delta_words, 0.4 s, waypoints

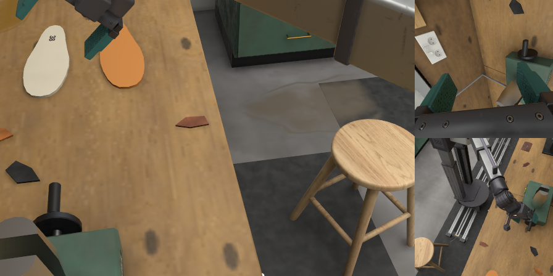R -202 392 590, -70 71 -11, 70 71 12, 94. Camera 1621, 0 72 69, 100 0 0

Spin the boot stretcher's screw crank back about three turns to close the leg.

R down 96 tipright 1
